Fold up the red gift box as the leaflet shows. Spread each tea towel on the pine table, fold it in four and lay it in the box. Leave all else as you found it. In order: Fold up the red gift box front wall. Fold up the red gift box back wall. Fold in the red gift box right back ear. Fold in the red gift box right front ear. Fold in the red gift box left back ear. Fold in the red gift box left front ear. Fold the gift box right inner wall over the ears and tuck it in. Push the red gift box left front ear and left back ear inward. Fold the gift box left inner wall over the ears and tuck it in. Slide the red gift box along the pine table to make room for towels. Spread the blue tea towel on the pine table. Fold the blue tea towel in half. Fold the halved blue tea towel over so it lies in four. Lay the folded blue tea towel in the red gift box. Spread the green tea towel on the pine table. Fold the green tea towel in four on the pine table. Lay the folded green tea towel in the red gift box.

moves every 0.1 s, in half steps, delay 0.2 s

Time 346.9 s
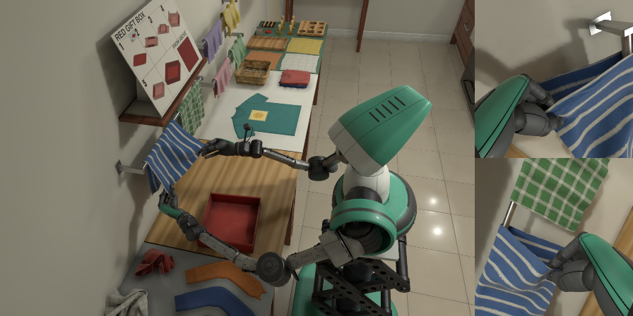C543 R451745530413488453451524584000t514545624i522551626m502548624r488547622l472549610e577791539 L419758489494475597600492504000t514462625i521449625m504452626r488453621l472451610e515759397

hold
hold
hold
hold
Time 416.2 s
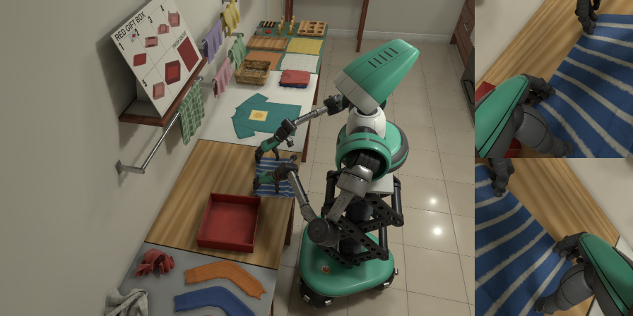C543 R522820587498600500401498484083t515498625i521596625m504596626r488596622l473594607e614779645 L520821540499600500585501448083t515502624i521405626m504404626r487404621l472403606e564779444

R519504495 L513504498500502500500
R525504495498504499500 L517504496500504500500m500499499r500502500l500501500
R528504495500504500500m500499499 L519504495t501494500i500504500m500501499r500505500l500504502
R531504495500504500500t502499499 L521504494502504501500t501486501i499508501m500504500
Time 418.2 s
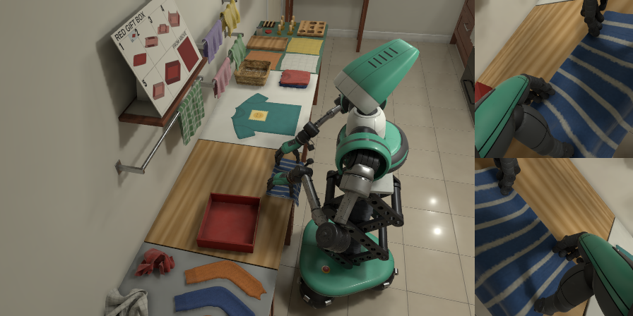C543 R548820582499600500400499497083t515498624i521596625m504596625r488596622l473594607e630779648 L537821536498600501579502439086t514504624i521404625m504404625r487404621l473404607e571775436

Rt500499500m500501500 Lt502498501
Rm500501501 L500502500500500500500t502498501
hold
R500502500
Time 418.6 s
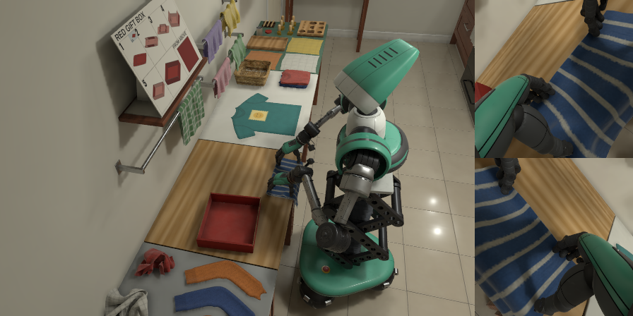C543 R548820582499600500400499497083t515498624i521596625m504596625r488596622l473594607e630779648 L537820536499600501579502438084t514502624i521404625m504404625r487404621l473404607e571775436

hold
Lt503498500
hold
hold
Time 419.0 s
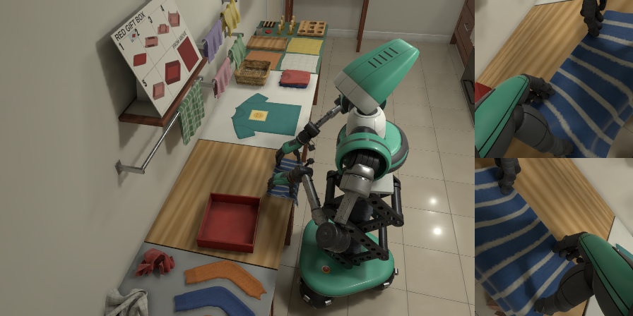C543 R548820582499600500400499497083t515497624i521596625m504596625r488596622l473594607e630779648 L537820536499600501579502438083t514502625i521404625m504404625r487404621l473404607e571775436

Lt503499500
hold
Rm501501500
hold
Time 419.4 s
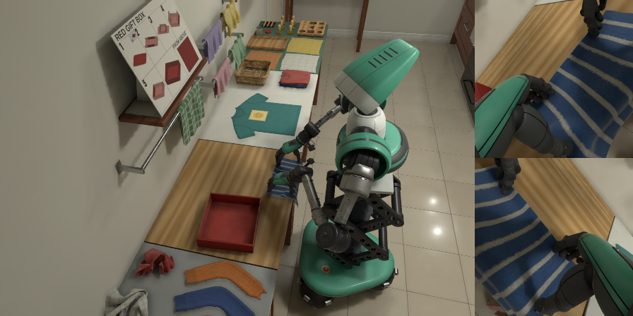C543 R548820582499600500400499497083t515497624i521596625m504596625r488596622l473594607e630779648 L537821536499600501579502438083t515502624i521404625m504404625r487404621l473404607e571775436

hold
hold
hold
Rm500501500
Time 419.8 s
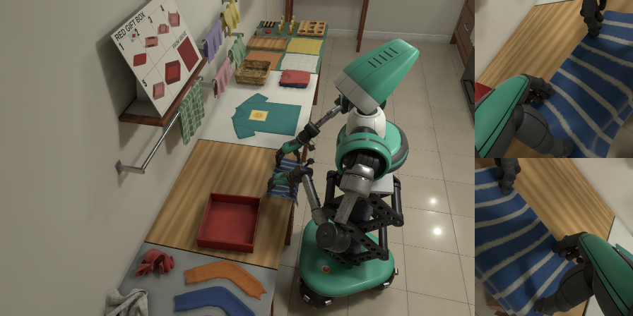C543 R548820582499600500400499497084t515497624i521596625m504596625r488596622l473594607e630779648 L537821536499600501579502438083t515502624i521404625m504404625r487404621l473404607e571775436

Lt502499501
hold
hold
Rt501500500
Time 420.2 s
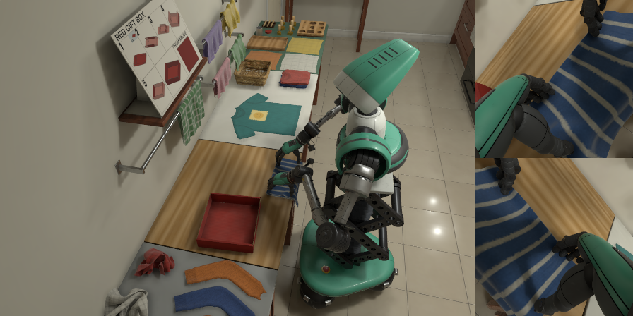C543 R548820582499600500400499497084t515497624i521596625m504596625r488596622l473594607e630779648 L537820536499600501579502438083t515502625i521404625m504404625r487404621l473404607e571775436

Lt502499500
Rm499501500
R493504502 L493504502
R485502506 L483502504
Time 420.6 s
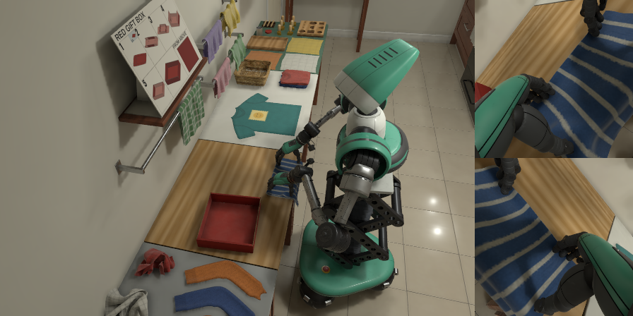C543 R548820582499600500400499497083t515498624i521596625m504596625r488596622l473594607e630779648 L537820536499600501579502438083t515502625i521404625m504404625r487404621l473404607e571775436

R475502508t501500501 L474502507
R469502508 L468502510m499500500
R467502509t500501501m500501501 L464502512t500496501
R464502512t500503501 L463502510t499496501
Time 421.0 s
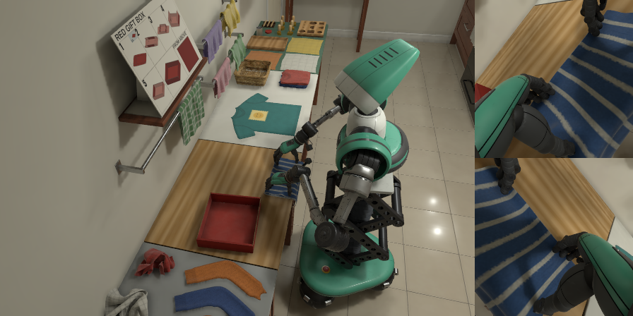C543 R544820583499600500400499497086t516495625i521596625m504596625r488596622l473594607e627780647 L533821537499600501579501438085t517504624i521404625m504404625r487404621l473404607e569776438

R463502513t500505501i500497501m500499501r500496500l500499500 L460502511
R461502512t500511501i499493501m500497500r500494500l500497501 L460502511
R461502512499498502500t500519501i499489501m500495499r500494500 L460500511t498495500
R463502510t500522501i499489501m500495500 L460500511
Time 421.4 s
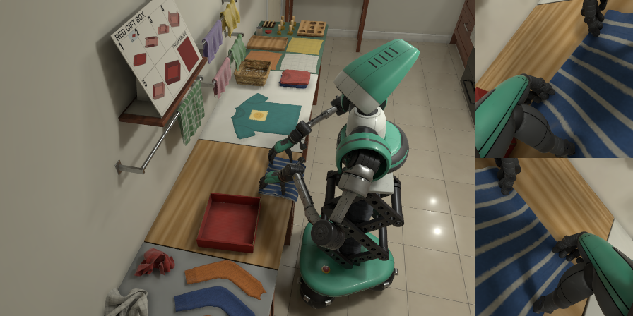C543 R537820585499600500400499497080t516498625i521593626m504594626r488593622l473591609e623781646 L525821540499600501579501438084t516504625i521404625m504404625r487404621l473404607e566777441

R464502512t500514500i500494500m500496500r500497500l499501500 L460502511502498501500
R464504512t500505499r500496500l499500500 L463502510
R461504512t500498499i501502499r500496500l499499500 L463502510
R461502512i500500499m500497500r500494500l500496500 L463502510
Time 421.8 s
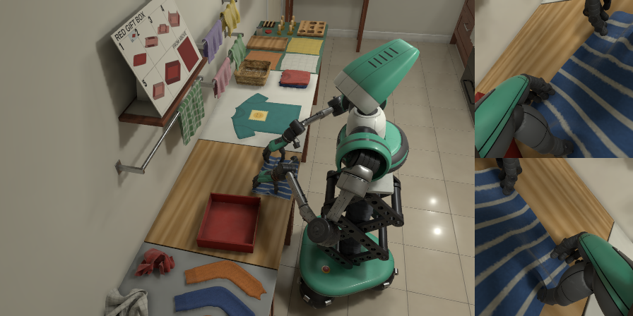C543 R530820587499600500400499496058t516513626i520583626m504588626r488588622l473589609e619781645 L518820542499600501579501439082t515501624i521404625m504404625r487404621l473404607e563778445

R461500512i500499499m500496499r500494500l500495500 L461500512
R463500510t500500499m500497500r500495500l500496500 L463502510
R463502510t500499499m500498500r500496500l500497500 L463502510t500498501
R464502512t500500499m500498500r500497500l500497500 L463502510m501500500
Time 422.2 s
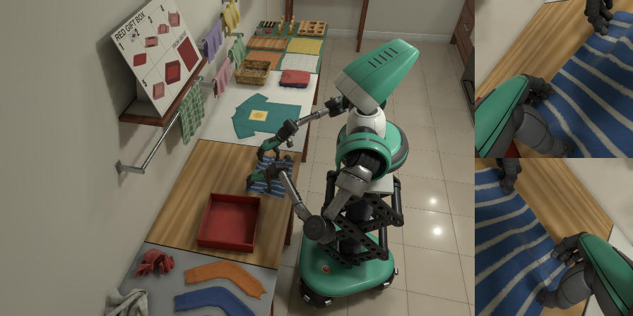C543 R522820589499600500400499496060t516509625i521583625m504585625r488582622l473583610e614782643 L510821544499600501579501439082t515502624i521404625m504404625r487404621l473404607e560779449

R464500512i500499500m500497500r500497500l500497500 L463502510
R464500512r500497500 L463502510
R467502509t499502500i500498500l500498500 L467502509500498500500
R472502508m500499500r500498500 L471502507m499500500
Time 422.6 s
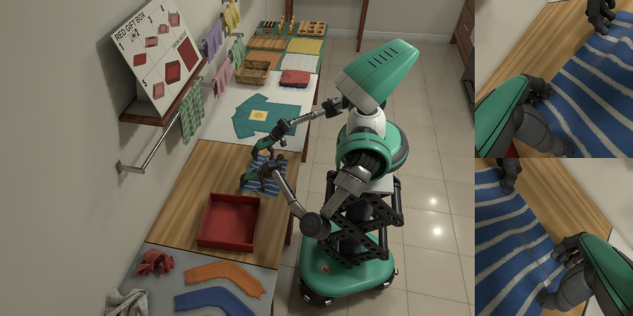C543 R515820591499600500400499496059t516508624i521582625m504582625r488578622l473580610e610782641 L502820546499600501579501439084t515503625i521404625m505404625r487404621l473404607e557779453

R479502506m500499500l500498500 L478502505502500501500
R483502504502498501500 L483502504
Ri500499500m500499500r500499500 L489502504t500497500
Rt500502500 L494502500
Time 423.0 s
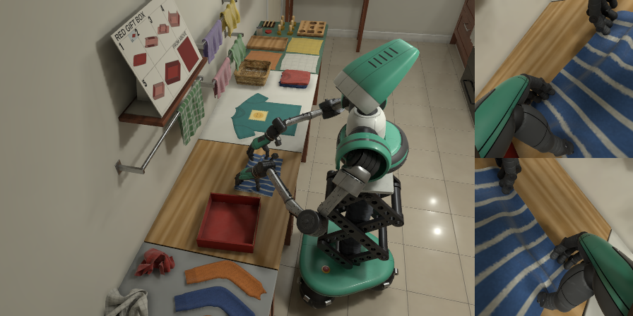C543 R510820592499600500400499495057t515509624i521581625m504581625r488576622l473578610e607782640 L498820547499600501579501439083t515502625i521404625m504404625r487404621l473404607e555779455

hold
Rr500499500l500499500
R499502502
Rt500499500i500503500m500503500r500504501l500504500
R497500503t500494501i500510501m500510501r500514501l500513499 Lt500498500
R496498502499502502500t500490500i500514500m500514500r500517500l500516498
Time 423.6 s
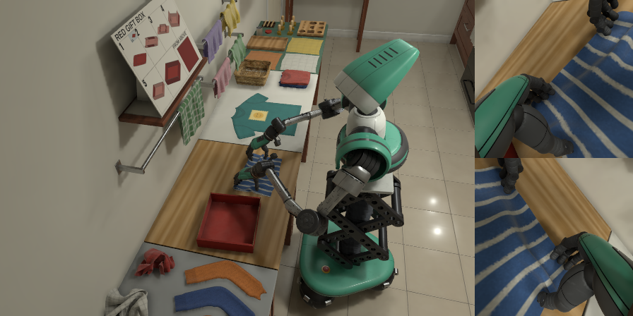C543 R509820592499600500400499495057t515509624i521580625m504581625r488576622l472578610e606782640 L497820547499600501580502439082t515502624i521404625m504404625r487404621l473404607e555779456

Rt500490500i500512500r500516499 Lt500499500
Rt500492499
Rt500494500m500502500l500504498
Rt500497500
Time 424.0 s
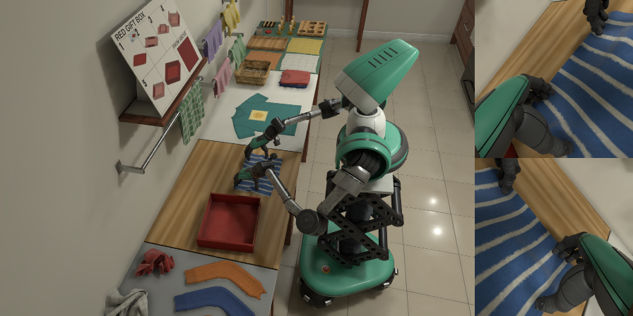C543 R509820593498600500400498496081t515499624i521595626m504594625r488595622l472593608e606782640 L497820547499600501580502439083t515502624i521404625m504404625r487404621l473404607e555779456

Rt500501500
Rr500499500l500500501
Rt500509501i500497500m500498500r500495500l500496502
Rt500515502i500492501m500495500r500494500l500495502
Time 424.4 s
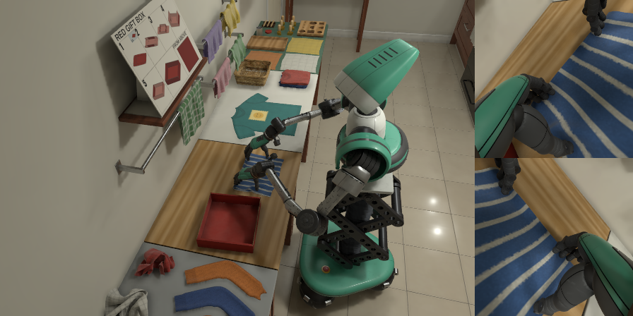C543 R509820593498600500400498496083t515497624i521595626m504595625r488596622l472597606e606782640 L497820547499600501580502439083t515502624i521404625m504404625r487404621l473404607e555779456

Rt500513502i500493501r500495500l500495502
Rt500506500i500497500r500496500
Rt500499500i500501500
Rt500496499i500502499l500499500
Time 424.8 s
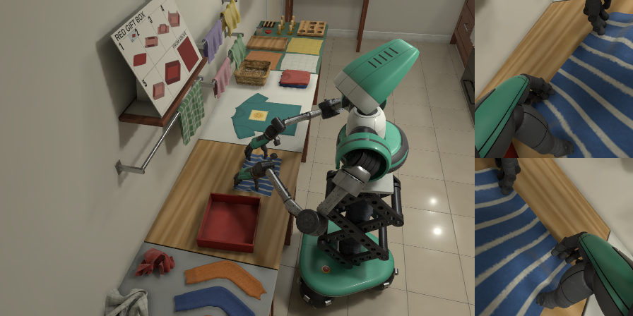C543 R509820593498600500400498496066t515508626i521589626m504590625r488589622l472590609e606782640 L497820547499600501580502439083t515502624i521404625m504404625r487404621l473404607e555779456

Rm500499500r500498500l500498500
R500500500t500496499 L500500500t499499501
R500494500r500498500l500501499 L500494500
R500486500t500499500m500499500r500498500l499502499 L500486500
R499480502l499502499 L500478500
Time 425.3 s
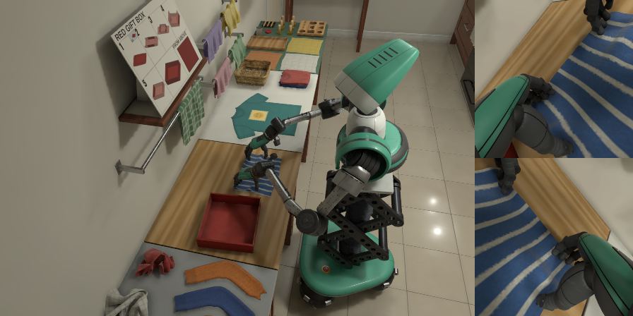C543 R509820593498600500400498496071t515504625i521590625m504590625r488587622l473585610e606782640 L497820547499600501580502439083t515502625i521404625m504404625r487404621l473404607e555779456

R500478500500498500500t500495500i500505500m500506500r500510500l499511497 L503474500t501501500
R498480499500488500500 L506476500500508500500t501501499
R498488499500488500500 L504486501500510500500
Rl499506498 L502494501
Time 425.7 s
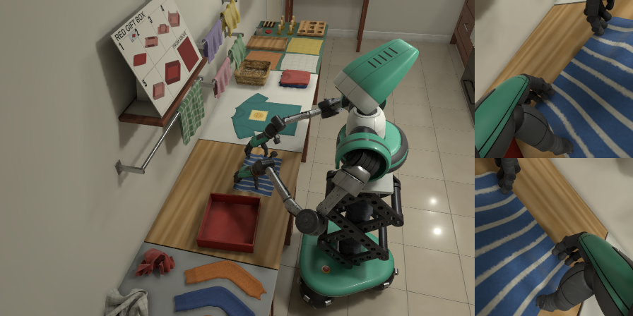C543 R509816593498600500400498494076t515501625i521593626m504592626r488590622l473588610e606780641 L497816547499600501579502439082t515502625i521404625m504404625r487404621l473404607e554777455

hold
R500498500500498500500t500502500i500497500m500496500r500496500l500495502 L503498500500502500500t500496500i500504500m500504500r500504500l500504502
R497496497500492500500t500508500i500491500m500491500r500490500l500489502 L507496501500508500500t500490500i500509500m500509500r500510500l500509503
R494494495500484500500t500510500i500489500m500488500r500488500l500489502 L512494502500516500500t500487500i500512500m500512500r500512500l500512502
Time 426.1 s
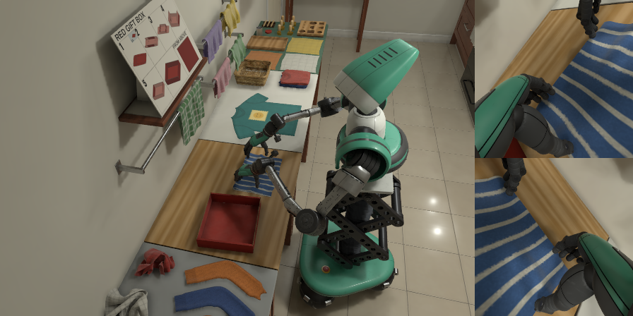C543 R509815593498600500401498490082t515499625i521595626m504595625r488596622l472596607e605780641 L498815547499600501577502436083t515502624i521404625m504404625r487404621l473404607e554777454

R491492492500476500500t500510500i500489500m500489500r500489500l500495500 L519492503500524500500t500489500i500511500m500512500r500511500l500505501
R489492488501470498500t500508500i500496500m500495500r500495500l500498500 L525492505498528499500t500492500i500503500m500502500r500505500l500502499
R489492485501466498500t500502500i500496500m500497500r500497500 L528492508498532499500t500501500i501500500m500501500r500501500
R487492484498464499500t500502500 L530492507498534499500t500499500i500502500m500501500r500502500l500502500
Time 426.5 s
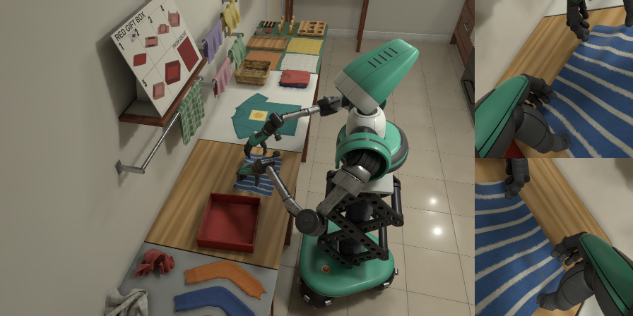C543 R507814591498600500403498477059t515509625i521583626m504582626r488582622l472584609e603778642 L501814548499600501568502426057t515489624i521417625m504417625r487417621l473416610e554775453

R486494483498462499500t501503500i500497500m500498500 L532494509500536500500t501483498i500511499m500507499
R487494481500462497500t500499500i500499500m500499500 L532494511500536500500t500498500i500503500m500503500
R487496481501464498500t500502500i500498500m500499500 L534496513500536497500
R487498478500464500500t500501500i500501500 L535498514500536497500
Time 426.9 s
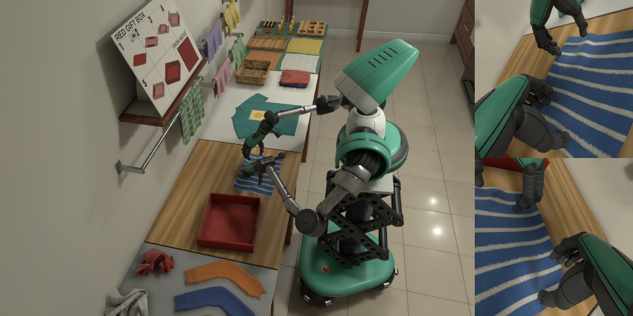C543 R504812588499600500413499451053t515513625i521580626m504581626r488581622l472583609e598776641 L507812550499600500547501412044t516480624i521423625m504420625r487419621l473417609e553773451

R485500477500464500500 L537500515500536500500
R487500476498462499500i500501500 L536500517500538500500
R487502476498462499500 L537502518498538499500
R486506473500464500500 L539506519498538499500
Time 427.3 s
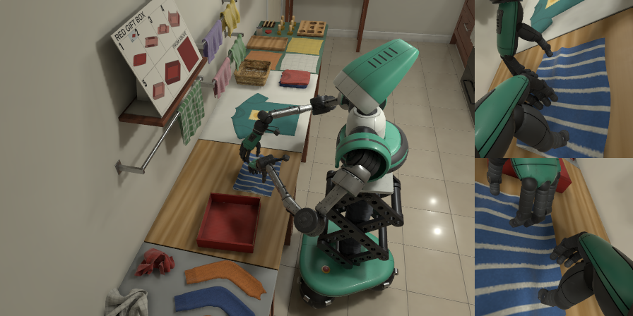C543 R502812583500600500429500430052t515513625i521580626m504580626r488581622l472583609e592774637 L515812553499600500522500402051t515486624i521420625m504420625r487419621l473417610e551773452

R485506469500464500500 L539508522501540498500
R487506468500464500500 L539506522501538498500
R488506471500468500500 L534506521500534500500
R489508475500474500500 L531508519500528500500
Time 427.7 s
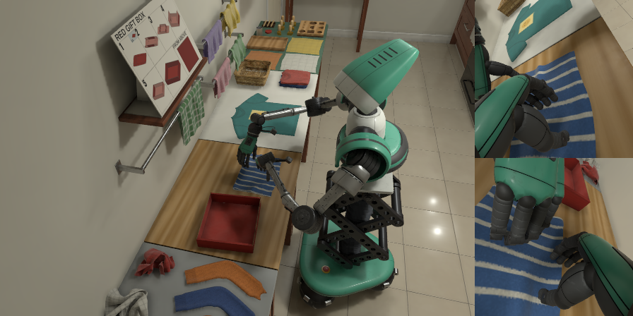C543 R499813577500600500450500413052t515513625i521580626m504580626r488581622l472583609e584773631 L523813557500600500493500400051t515486624i521420625m504420625r487419621l473417610e550774457

R491506479500480500500 L526506516500522500500
R493504486500486500500 L518504513500516500500
R496502492499492502500
R500500497
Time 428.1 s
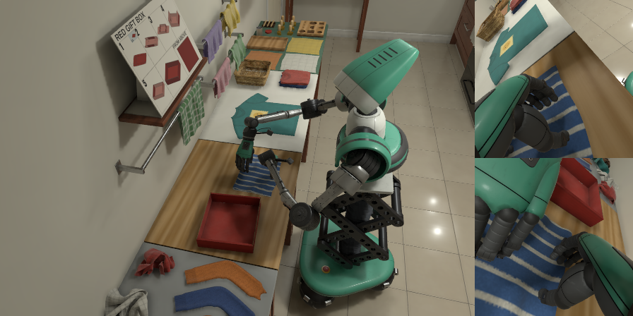C543 R497815572500600500467500406052t515513625i521580626m504580626r488581622l472583609e579771626 L529815561500600500474500403051t515486624i521420625m504420625r487419621l473417610e548775461

R500498500500500500500
hold
hold
R502502501 L501502498
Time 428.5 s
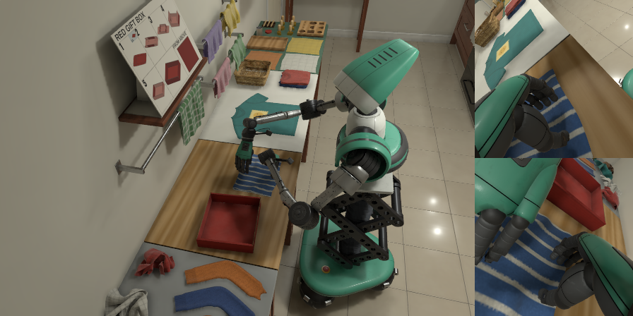C543 R496815571500600500469500405052t515513625i521580626m504580626r488581622l472583609e579771625 L529815561500600500472500404051t515486624i521420625m504420625r487419621l473417610e548775461

R502508501 L502508501
R500514500 L502514501
R500518497 L502518501
R501518498 L500518500
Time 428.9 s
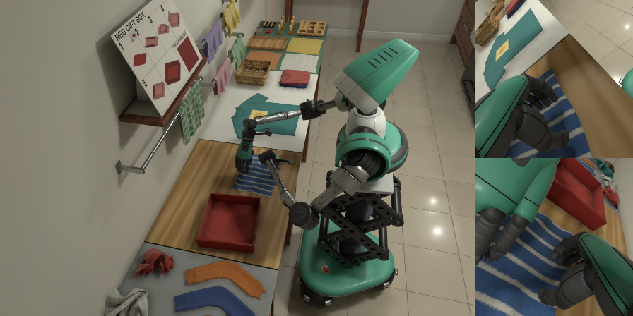C543 R496816571500600500469500405052t515513625i521580626m504580626r488581622l472583609e579772625 L529817561500600500472500404051t515486624i521420625m504420625r487419621l473417610e549775461

R500518500 L502518501
R500514500 L502516501
R500510500 L500512500
R500508500m500501500 L500508500
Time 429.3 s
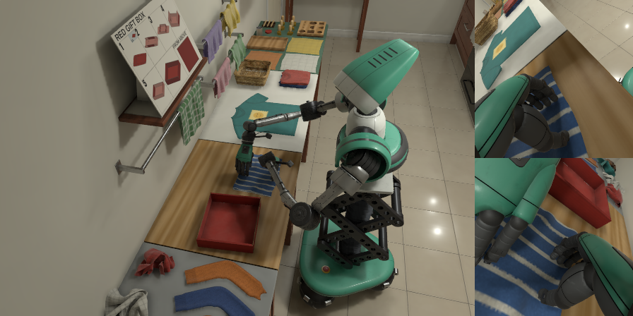C543 R496820571500600500469500405051t515513625i521580625m504579625r488581622l472583609e579773624 L529820562500600500472500404051t515486624i521420625m504420625r487419621l473417610e550777461

R500508500 L500508500
hold
Rt500500499i501501500m500502500 Li500499500
L500508497m501499500
Lm501498500
Ri501502500m500502501 Li500498500
Rt500504500i500497500m500497500r500496500l500497500 Lt500496500i500503500m500503500r500504500l499502500
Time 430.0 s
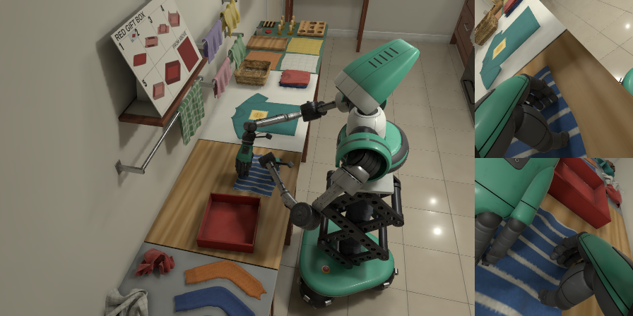C543 R496820571499600499469499405052t515513624i521580625m504580625r488581622l472583609e579773624 L530820562500600501472500404052t515487624i521420625m504420625r487419621l473417610e550777461

Rt500505500i500495500m500496500r500495500l500496500 Lt500495500i500505500m500504500r500505500l499503500
Rm500496500r500495500l500496500 L500506500m500505500r500505500l500503500
Rt500504500i500495500m500496500r500495500l500496500 Lt500495500i500505500m500505500r500505500l500503500
Rt500504500m500496500r500495500l500496500 Lt500496500i500505500m500504500r500505500l500504500
Ri500496500m500496500r500495500l500496500 Lt500496500m500504500r500505500
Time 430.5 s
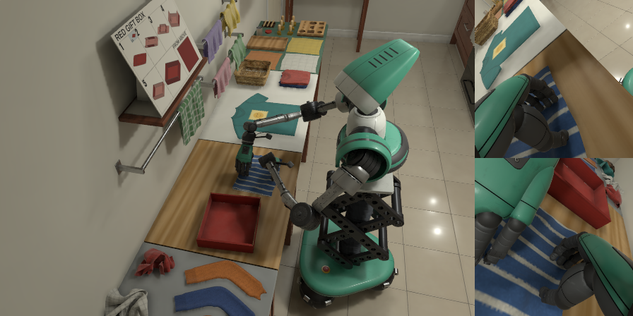C543 R496820571499600499469499405045t515517624i521577625m504576625r488576622l472579609e579773624 L530820562500600500473500404046t515484624i521423625m504424625r487424622l472420610e550777462

Rt500504500i500496500m500496500r500495500l500496500 Lt500496500i500504500m500504500r500505500l500503500
Ri500496500m500496500r500495500l500496500 Lt500495500i500504500m500504500r500505500l500504500
Rt500504500i500496500m500496500r500495500l500495500 Li500504500m500504500r500505500
Ri500496500m500496500r500495500l500495500 Lt500495500i500504500m500504500r500505500l500504500
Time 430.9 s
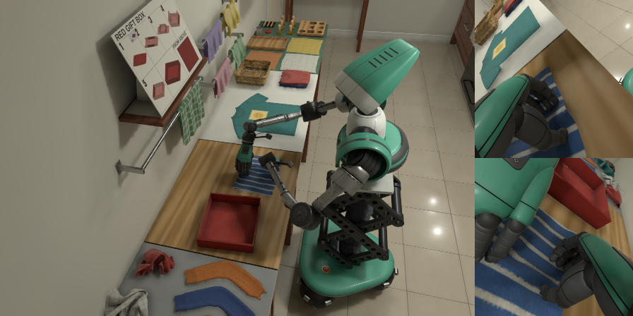C543 R496820571499600499469499405038t515520624i521575625m504572625r488570622l472574609e579773624 L530820562500600500473500404039t515482624i521427625m504429625r487431622l472424610e550777462

Rt500504500i500496500m500496500r500495500l500495500 Lt500495500i500504500m500504500r500505500l500504500
Rt500504500i500496500m500496500r500495500l500495500 Lt501495500i500504500m499504500r500505500l500504500
Rt500504500i500496500m500496500r500495500l500494500 Lt501494500i500504500m499504500r500505500l500505500
Rt500504500i500496500m500496500r500495500l500494500 L500506497t501494500i500504500m500504500r500505500l500505500
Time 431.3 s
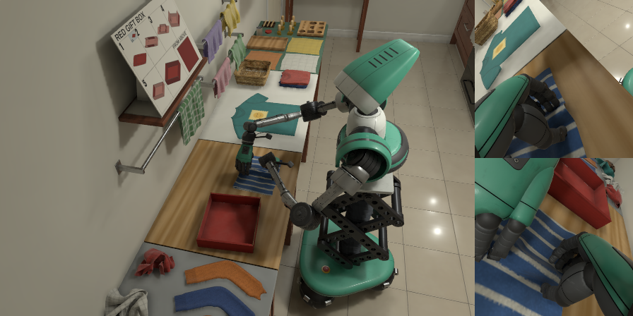C543 R496820571499600499469499405031t515523624i521571625m504567625r488564622l472568609e579773624 L530820562500600500473500404031t514478625i521431625m504433625r487437622l472429610e550777462

Rt500504500i500496500m500496500r500495500l501494500 Lt500494500i500504500m500505500r500505500l500506500
Rt500505500i500496500m500496500r500495500l501494500 Lt500494500i500504500m500505500r500505500l500506500
Rt500505500i500496500m500496500r500494500l500494500 Lt500493499i500504500m500505500r500505500l500506500
Rt500505500i500496500m500496500r500494500l500494500 Lt500493499i500504500m500505500r500505500l500506500
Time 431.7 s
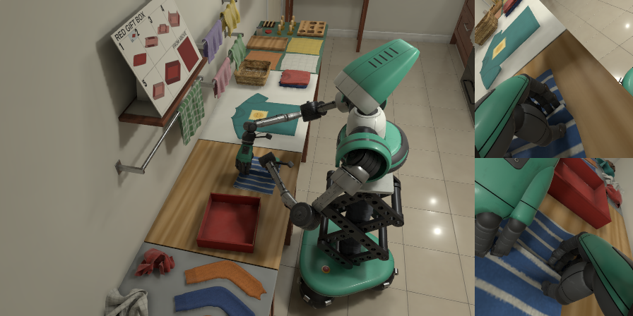C543 R496820571499600500469499405023t515527624i521567625m504563625r488558622l472560610e579773624 L530820562500600500472500404021t515473625i521436625m504438625r487443622l472436610e550777461

Rt500505500i500496500m500496500r500494500l500494500 Lt501493499i500504500m500505500r500506500l500506500
Rt500506500i500496500m500496500r500494499l500494500 Li500504500m500505500r500506500l500506500
Rt500507499i500495500m500496500r500495499l500495500 Lt500496500i500504500m500505500r500505500l500506500
R502506501t500508499i500495500m500495500 L498508499t500496500i500504500m500505500l500506499
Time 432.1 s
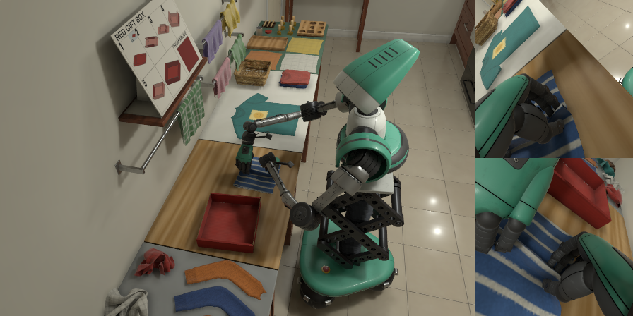C543 R496820571499600500469500405016t515530625i521564625m504558625r488551622l472553610e579773624 L530820562500600500472500404009t515467624i521441625m504444625r487449622l472443610e550777461

Rt500503499i500495500m500495500 Lt500496500i500505500m500505500l500505499
Ri500495500m500495500 Lt500494500i500505500m500506500
R500508503i500494500m500495500 Lt500494500i500506500
Ri500494500m500495500 L498506496i500506499m500502499
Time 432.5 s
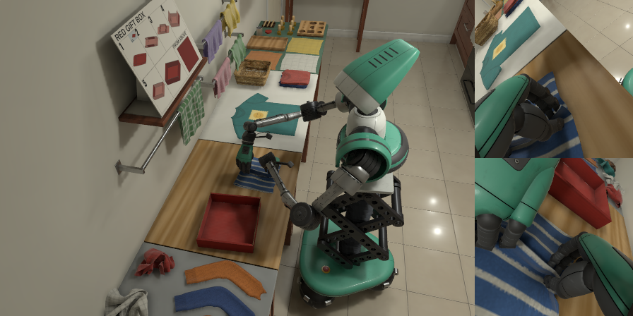C543 R496820571499600500469500405006t515535624i521559626m504553625r488547621l472549610e579773624 L530820562500600501472500404003t515465625i521445626m504449626r487453622l472450609e550777462

Ri500494500m500495500 L498508496t500497499i500507498
Ri500493499 Lt502482495i499509497m501507497
Ri500493498 Lt504466485i498517492m502512494
Rt501515496i500492497m500496498 Lt507453474i497525487m502516492
